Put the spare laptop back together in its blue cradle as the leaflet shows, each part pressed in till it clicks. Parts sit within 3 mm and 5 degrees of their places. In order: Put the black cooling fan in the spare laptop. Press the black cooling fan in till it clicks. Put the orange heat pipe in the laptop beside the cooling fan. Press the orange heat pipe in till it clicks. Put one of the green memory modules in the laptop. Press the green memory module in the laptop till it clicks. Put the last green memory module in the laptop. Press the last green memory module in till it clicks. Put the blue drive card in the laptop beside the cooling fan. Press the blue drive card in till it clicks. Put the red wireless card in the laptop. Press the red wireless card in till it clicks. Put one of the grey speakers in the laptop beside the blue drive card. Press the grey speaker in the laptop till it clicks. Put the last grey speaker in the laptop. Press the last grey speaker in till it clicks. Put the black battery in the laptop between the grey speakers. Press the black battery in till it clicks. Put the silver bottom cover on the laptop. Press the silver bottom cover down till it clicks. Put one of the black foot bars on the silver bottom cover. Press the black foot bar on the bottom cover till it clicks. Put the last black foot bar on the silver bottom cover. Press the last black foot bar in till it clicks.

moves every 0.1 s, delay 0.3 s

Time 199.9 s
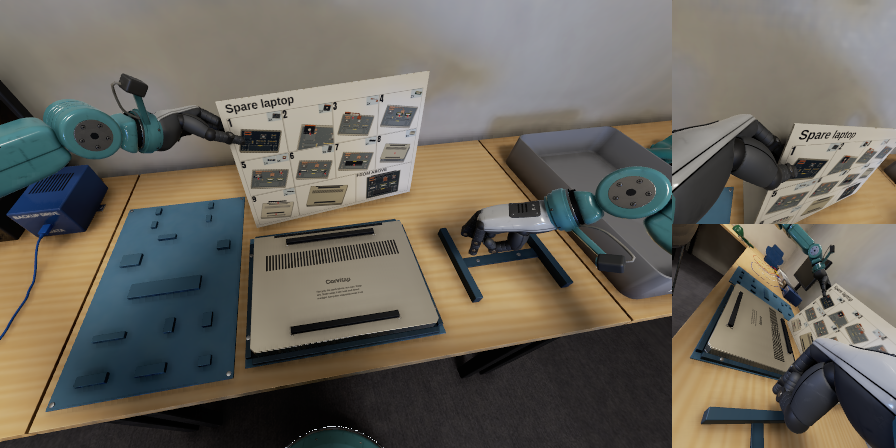C551 R564609326487599505408486536000t521544580i517548624m506544575e622567252 L451576371587549510520484403000t515461624i521449626m504448624e376549278

L497505518492500498500
L498505514493500499500
L499502508
hold
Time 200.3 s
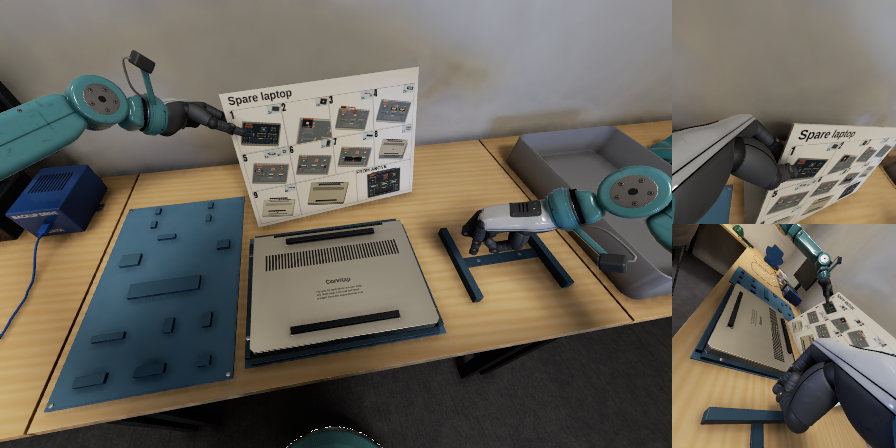C551 R564609325487599505408486536000t521544580i517548624m506544575e623567252 L449578380589546501518468407000t515461624i521449626m504448624e384549287

L500500500500500500500
L500500500
hold
L500500501
